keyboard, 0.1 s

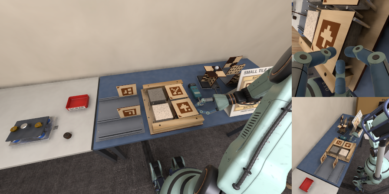R 318 550 346, -82 57 7, 57 82 -8, 18, tips 0 -17 146, 15 8 147, -15 9 147. Base. Head -12 53. Camera 627, 0 79 61, 100 0 0

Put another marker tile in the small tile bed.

> a1
